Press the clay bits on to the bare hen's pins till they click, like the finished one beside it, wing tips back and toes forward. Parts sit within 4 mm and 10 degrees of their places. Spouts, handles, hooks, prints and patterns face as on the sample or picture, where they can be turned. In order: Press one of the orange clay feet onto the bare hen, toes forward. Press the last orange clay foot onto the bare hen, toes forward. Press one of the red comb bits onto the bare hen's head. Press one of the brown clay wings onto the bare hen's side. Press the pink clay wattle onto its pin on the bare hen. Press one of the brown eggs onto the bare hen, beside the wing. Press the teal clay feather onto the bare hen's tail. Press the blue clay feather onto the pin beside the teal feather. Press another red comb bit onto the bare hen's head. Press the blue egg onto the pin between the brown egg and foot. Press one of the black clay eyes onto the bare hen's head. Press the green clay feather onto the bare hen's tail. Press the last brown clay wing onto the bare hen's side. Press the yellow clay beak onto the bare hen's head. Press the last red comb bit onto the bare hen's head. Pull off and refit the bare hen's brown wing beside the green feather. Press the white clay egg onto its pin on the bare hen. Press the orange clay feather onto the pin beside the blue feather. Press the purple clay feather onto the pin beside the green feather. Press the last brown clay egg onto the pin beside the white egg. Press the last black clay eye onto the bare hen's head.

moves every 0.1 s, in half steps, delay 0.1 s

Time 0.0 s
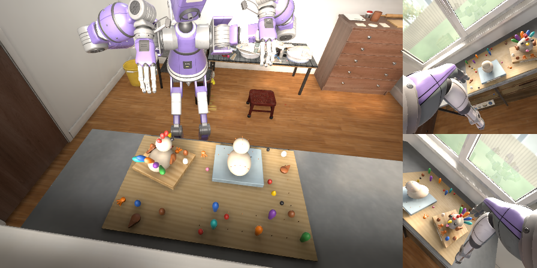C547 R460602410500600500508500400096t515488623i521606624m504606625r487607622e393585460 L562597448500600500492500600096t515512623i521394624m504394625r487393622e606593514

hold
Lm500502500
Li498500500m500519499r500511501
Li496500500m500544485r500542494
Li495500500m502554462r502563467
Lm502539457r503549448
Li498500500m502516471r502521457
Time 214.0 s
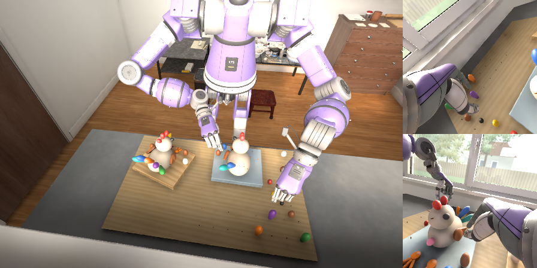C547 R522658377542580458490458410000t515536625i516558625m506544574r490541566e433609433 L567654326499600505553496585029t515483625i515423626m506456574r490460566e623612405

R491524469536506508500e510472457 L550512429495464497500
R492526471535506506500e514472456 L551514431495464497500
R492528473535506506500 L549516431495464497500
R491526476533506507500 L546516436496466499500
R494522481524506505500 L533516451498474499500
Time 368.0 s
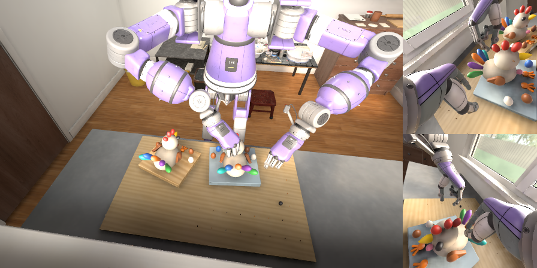C547 R531648363519598505561492422000t515539623i516555624m506544572r490540564e443574405 L569656354491599507570501572022t516479624i515428625m507456573r490460565e643573405

Rt502520492i503482492m500500497r500500497 L528528402493502490500
Rm500500497r500500497 L524548418493502492500
Rt499492502i497507502m500500503r500500502 L519562436493502492500
Rr500500504 L513558461494502493500
L508546477
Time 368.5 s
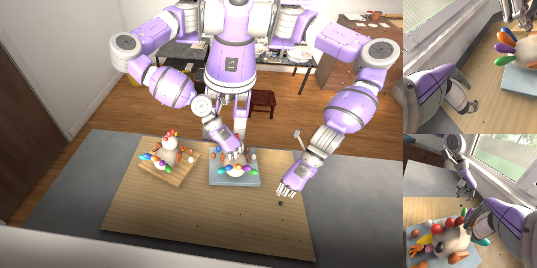C547 R532650363520598504561491421000t514544622i523551624m506543571r490540563e443574405 L575665334498600502571500571023t516480624i515427625m507456574r490460566e634576396

L503526491
Ri499500500
Ri499500500
Rt500501500i499499500
Lt500498500i500501500
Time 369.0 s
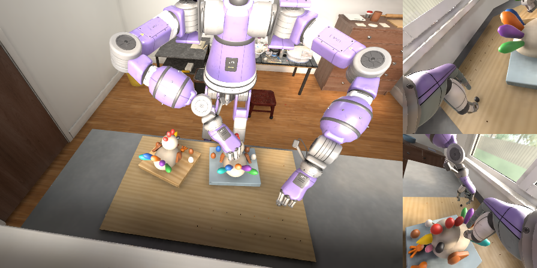C547 R532650363520598504561491421001t515535624i516559626m506544574r490540566e443574405 L576671331500600500571500570023t516480624i515427625m507456574r490460566e631581395

L502508499t500496500i500503500
L502518499
L500526500500502500500t499496500i500503500
L500530500i500503500
L502528499
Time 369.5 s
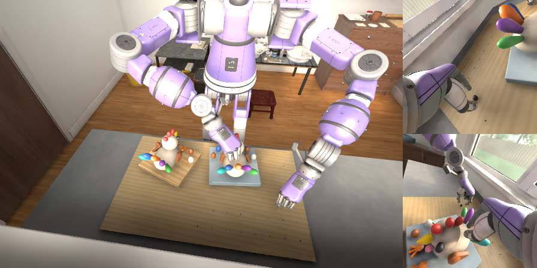C547 R532650363520598504561491421000t515536624i516558626m506544574r490540566e443575405 L576675331500600500572500570016t515475624i515430625m507456574r490460566e631583395

L502520501t500498500e493508496
L501512502t501495499i501504499m500500497r500500497
L500504500t500501500i500499500m500500501r500500501
Lt500497500i500502500m499500500r500500499
Lt500496500i500503500m500500497r500499498
Lt500497500i500503500m500500497r500500497
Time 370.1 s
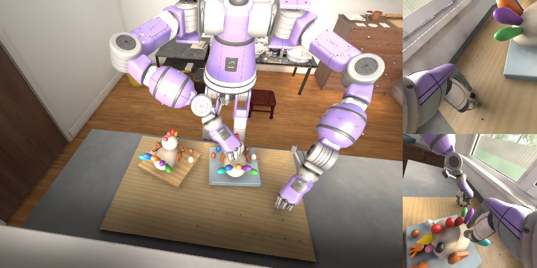C547 R532650363520598504561491421000t515536624i516558626m506544574r490540566e443575405 L576678331500600500572500570013t515473624i516433625m506456573r490460565e629585394

Lt500495499i500504499m500500497r500500497
Lt500496499i500504499m500500497r500500497
Lm500500497
Lt500498500i500502500m500500497r500499498
Lt500502501i499496501m500500507r500501506
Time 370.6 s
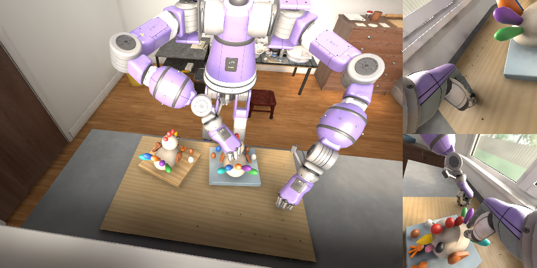C547 R532650363520598504561491421000t515536624i516558626m506544574r490540566e443575405 L576678331500600500572500570004t515467623i516439624m506456567r490459560e629585394

Lt500499501i500500501
Lt500498501
Lt500497501i500502501
Lt500495500i500503500
Lt500494499i500504500
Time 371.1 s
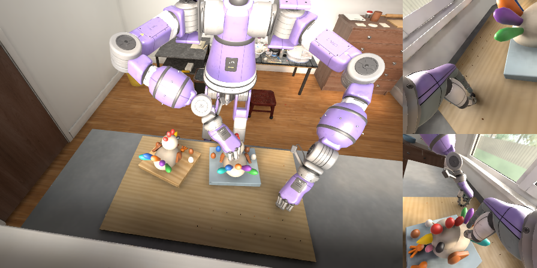C547 R532650363520598504561491421000t515536624i516558626m506544574r490540566e443575405 L576678331500600500572500570003t515466625i516438625m507456575r490460566e629585394

Lt500497499i500501500
Lt500493498i500505499m500500498r500499499
Lt500492498i501506498m500500497r500500497
Lt500492498i501507498m500500497
Lm500500497r500500497
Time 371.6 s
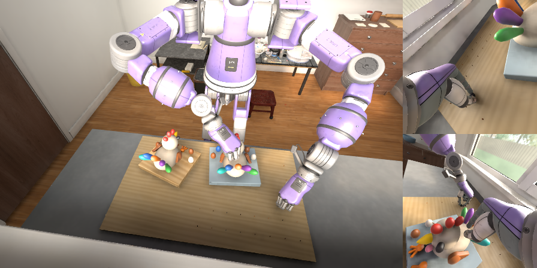C547 R532650363520598504561491421000t515536624i516558626m506544574r490540566e443575405 L576678331500600500572500570001t515464625i516440625m507456572r490460564e629585394

Lm500500497r500500497
hold
Lm500500497r500499497
hold
Lm500500497
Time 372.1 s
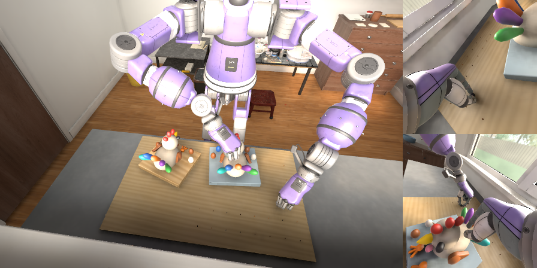C547 R532650363520598504561491421000t515536624i516558626m506544574r490540566e443575405 L576678331500600500572500570001t515464625i516440625m507456568r490459560e629585394

hold
hold
L500494500
L500486500r500499499
L497476505498500501500
L492472517495502504500
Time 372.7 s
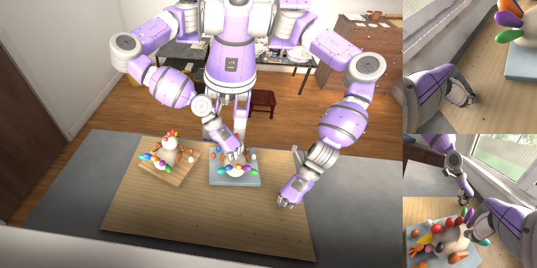C547 R532650363520598504561491421000t515536624i516558626m506544574r490540566e443575405 L576676331500600500572500570001t515464625i516440625m507456566r490458558e630584394

L488468531486504510500e537486527
L484466546480506516500e554506549
L479466556477508521500e562528567
L476468559475510522500
L476472559473510522500
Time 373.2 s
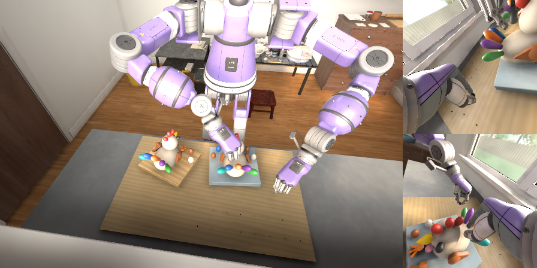C547 R532650363520598504561491421000t515536624i516558626m506544574r490540566e443575405 L572668341488598486574519565001t515464625i516440625m507456566r490458558e640583403

L478472559471510523500
L480474558473510522500
L480476558473510522500
L479476556473510522500
L478478559474508524500
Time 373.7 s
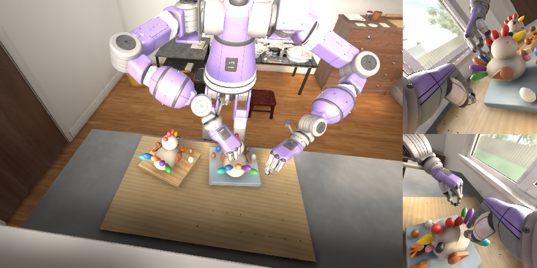C547 R532650363520598504561491421000t515536624i516558626m506544574r490540566e443575405 L565660355467588466572547551001t515464625i516440625m507456566r490458558e649597424

L476478559474508524500
L476480561473508522500
L476480559471510523500
L475480557473510522500
L473480558473508522500
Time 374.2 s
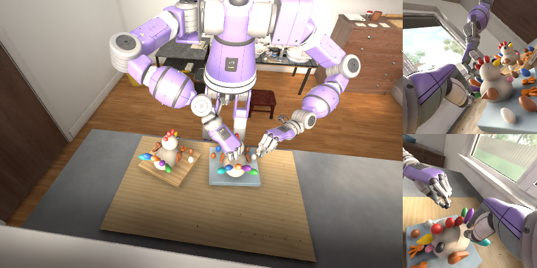C547 R532650363520598504561491421000t515536624i516558626m506544574r490540566e443575405 L559653369448569450564570531001t515464625i516440625m507456566r490458558e650608444

L473480556473508522500
L470482555473508522500
L470484548475508522500
L469490536482508516500
L472496519490506509500
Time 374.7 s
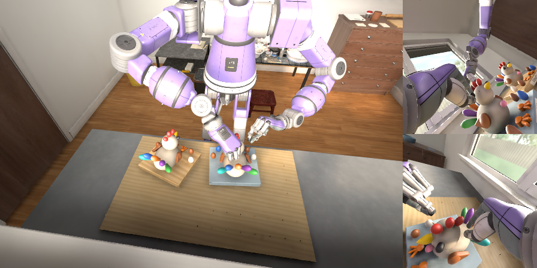C547 R532650363520598504561491421000t515536624i516558626m506544574r490540566e443575405 L551648383433545441550586509001t515464625i516440625m507456566r490458558e645615456

L481500506
L492502502499500502500
L500500500
Lt502492498
hold
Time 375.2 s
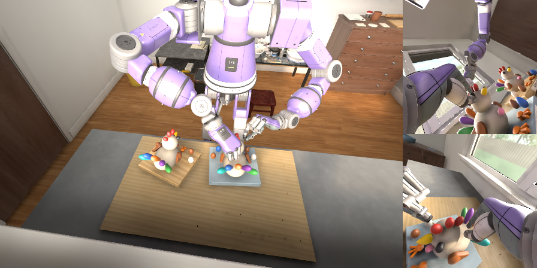C547 R532650363520598504561491421000t515536624i516558626m506544574r490540566e443575405 L547647384431541441548588505001t515464625i516440625m507456566r490458558e643618457

R500502500 L498502499501502502500
R500506500 L498504499
R500508500 L497504497501502502500
R500508500 L497504497
R500508500 L495502497t500493498
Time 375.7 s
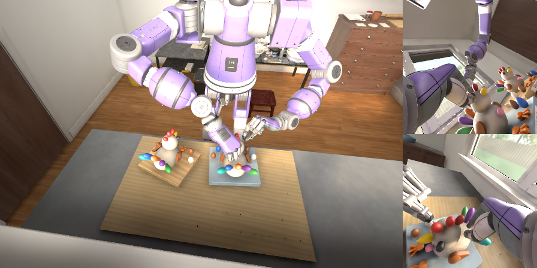C547 R532651363520598504561491421000t515536624i516558626m506544574r490540566e443575405 L547648384429541442547588505001t516464625i516440626m507456566r490458558e642619456

R500510500 L495502497
R500510500 L494502495
R500508500 L494504495
hold
hold
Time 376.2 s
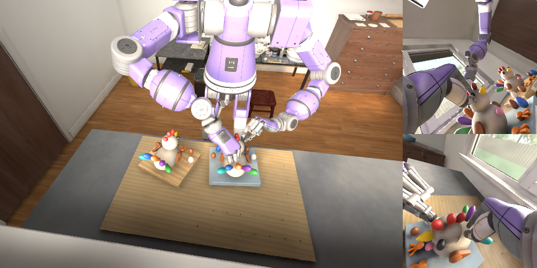C547 R532653363520598504561491421000t515536624i516558626m506544574r490540566e444577405 L546648383429541442547588505001t516464625i516440626m507456566r490458558e641620455

R500500500
hold
Lt500495498i501506498
L500500500t500498499i500502499
L498500499t500501500i500499500
L498498499t500501500i500499500
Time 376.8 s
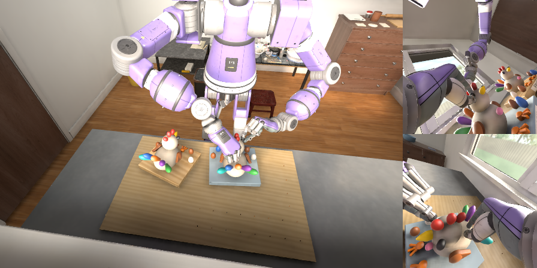C547 R532653363520598504561491421000t515536624i516558626m506544574r490540566e444577405 L546649383429541442547588505001t515464625i515439625m507456566r490458558e641620455

Lt500502500i500498500
Lt500502500i499498500
L500498500t500506500i499495500m500500501r500500501
L502498501i500497500m500501503r500501504
L506496505i500499500m500502504r500501505
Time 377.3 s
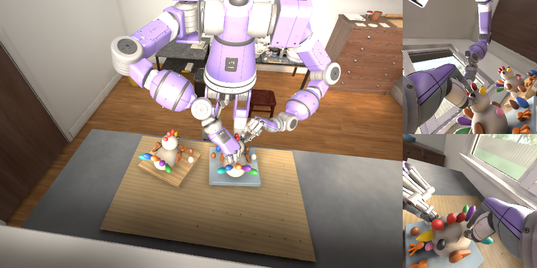C547 R532653363520598504561491421000t515536624i516558626m506544574r490540566e444577405 L545648383429541442547588505007t515468625i515436626m507456566r490458558e641620455

L510492507m500502504r500501505
L514490511m500501503r500501504
L510492507
L503498503500502500500m499499502
hold
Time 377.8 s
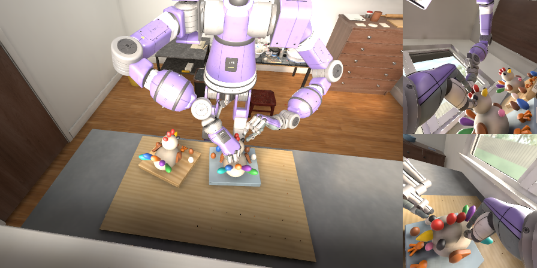C547 R532653363520598504561491421000t515536624i516558626m506544574r490540566e444577405 L548647384429541442547588505010t515472625i515435626m507458571r490460565e643618456

hold
R500506500 Lt500497500i500503500m500499502
R500510500 Lt500494500i501506500
R500512500 Lt500494500
R500512500 Lt500494500i501506500
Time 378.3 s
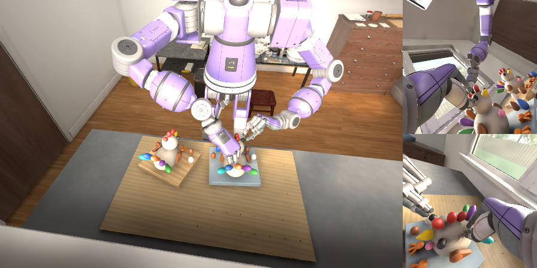C547 R532655363520598504561491421000t515536624i516558626m506544574r490540566e444578405 L547647384429541443547588505006t515469625i516437626m506457574r490460565e643618456

R500514500 Lt500494500i500506500
R500516500 Lt500494500i500506500
R500518500 Lt500494500i501506500
L499502496t500496499i501505499
L498502494t501487495i502513495m500500498r500500499
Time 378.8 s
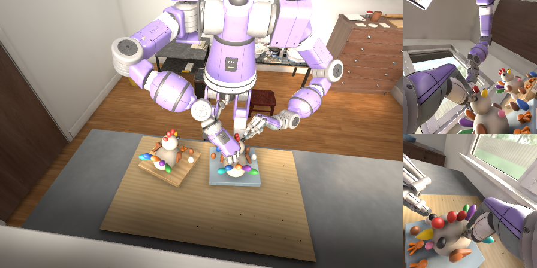C547 R532655363520598504561491422000t516536624i516558626m506544574r490540566e444578405 L547647385429541443547588505000t515459625i517446626m506457574r490460565e643618456

Rt499499501 L496502493t502478490i504523490m500500497r500500497
L491504490t501485494i502515494m500500497
L488508487t500496498i501505498m500500497r500500497
L487508485t501494498i501507498m500500497r500500497
L485510484t501493498m500500497r500499498
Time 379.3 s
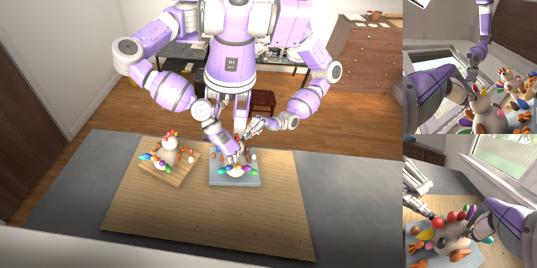C547 R532655363520598504561491422000t515536624i516558626m506544574r490540566e444578405 L546647384429541443547588504000t514458624i516448626m506457571r490460562e642619455

L482510482
L482512482i501508497m500500501r500499501
Lt502492498r500500501
hold
Rt502498501
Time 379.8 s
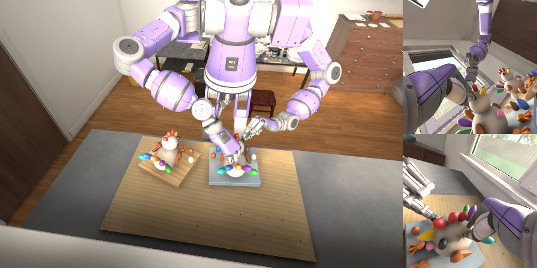C547 R532654363519598504561491422000t513536624i516558626m506544574r490540566e444578405 L546648383429540443547588504000t514458624i516447626m506457569r490459561e641620454

L482510480
Rt503498501
hold
R498516499t504496501i500502500 L484510482t501495499i501506498r500500501
R498506499t504489501i499508500 L493504490t500498499i500502499r500500501
R498494499t504481500i499513500 L504496499t500501500i500499500r500500499
R498474499t503474499i499516500 L514488506t500502500i500499500r500500499
R498452499t499487499 L524478512t500503500i500499500
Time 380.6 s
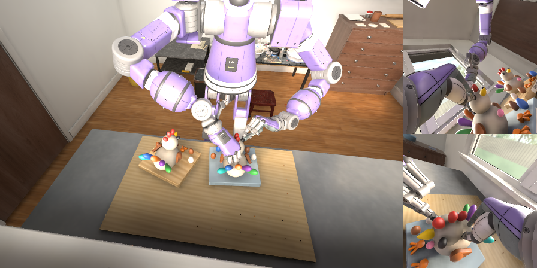C547 R532654363519598505561492422013t517527625i515565626m506544574r490540566e444578405 L546647384429541443547588505000t514458624i516446626m506457569r490459562e642619455

R501428502t498497500e492440500 L538460516t500507500i499494499m500500502r500500502
R500406500t498503500e492420502 L548442513t501512500i499489499m500500503r500501504
R498390499e492410507 L550432508t501516501i499485500
R498390499e493412512 L545434503t501517500i499483500m500500502
R498390501e496414516 L536452502t500512500m500500502r500500501
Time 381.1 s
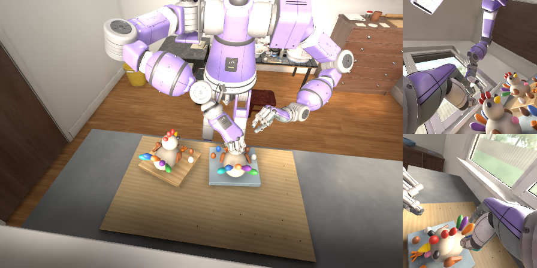C547 R531635363520598504561491421029t515516624i515576626m506544574r490540566e442563406 L556636386429541443547588505010t515471624i515435625m506457572r490460564e651607458

R500396500e497420520 L525472501t500507500i500493500r500500501
R500424500 L515492500
R500448500
R500478500
R500494500
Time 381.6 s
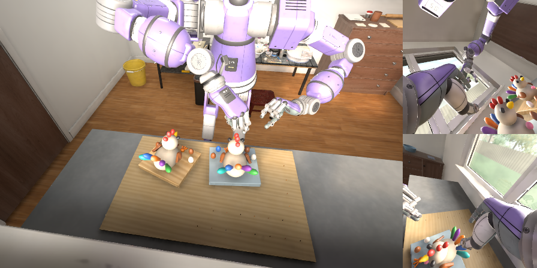C547 R531612363519598504561491421029t515516624i515576626m506544574r490540566e441546410 L562629387429541443547588505028t515483625i515423625m506457574r490460566e656598458

hold
L500502500
hold
hold
hold
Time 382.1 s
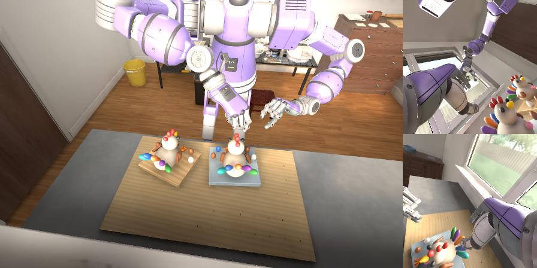C547 R531611363520598504561491421029t515516624i515576626m506544574r490540566e441546410 L562629386429541443547588505028t515483625i515423625m506457574r490460566e656598458

hold
hold
hold
hold
hold
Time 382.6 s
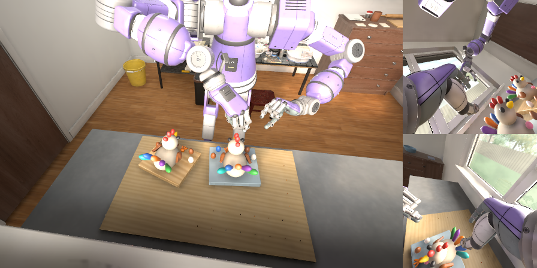C547 R531611363520598504561491421029t515516624i515576626m506544574r490540566e441546410 L562629386429541443547588505028t515483625i515423625m506457574r490460566e656598458

done
